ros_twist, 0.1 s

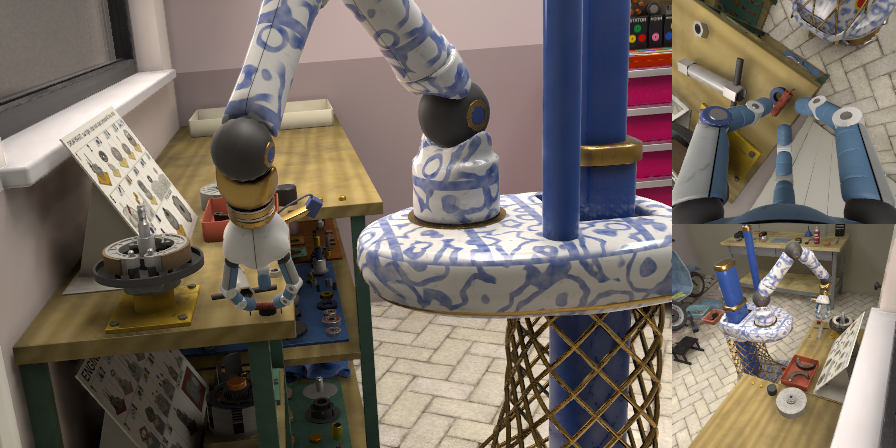R 376 194 839, -1 -45 -89, 2 89 -45, 29, tips 0 -22 147, 19 11 147, -20 12 147. Camera 325 1209 1225, -5 -96 -28, -99 8 -7

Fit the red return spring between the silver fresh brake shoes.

twist: {linear: {x: 0.004, y: -0.022, z: -0.046}, angular: {x: -0.01, y: 0.01, z: -0.21}}
gripper: {position: 0.029}
thumb: {thumb_x: 0.000, thumb_y: 0.000, thumb_z: 0.000}
index: {index_x: 0.000, index_y: 0.000, index_z: 0.000}
middle: {middle_x: 0.000, middle_y: 0.000, middle_z: 0.000}
